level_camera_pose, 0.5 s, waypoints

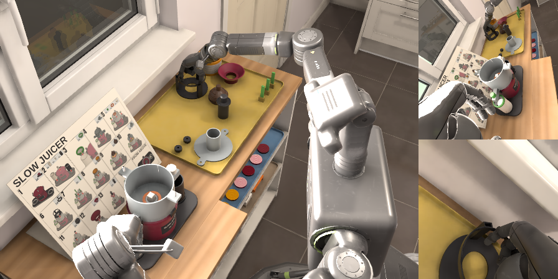R -59 1115 1322, 0 100 0, -86 0 50, 36, tips 14 15 124, 23 90 127, 7 43 74, -10 40 66, -22 39 60. L -145 804 431, 0 100 1, 7 1 -100, 32, tips 15 -23 124, 24 -70 125, 6 -70 125, -10 -40 66, -22 -39 59. Base. Camera 1957, 0 74 68, 100 0 0
R485779580500600500414500550036t500500500i500500500m500500500r500500500l500500500 L464701358500600501507501400032t500500500i500500500m500500500r500500500l500500500 B500500500

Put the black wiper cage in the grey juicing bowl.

R485779581500600500414500551057t498483499i496508498l500499500 Lt500499500l501500499 B500500501
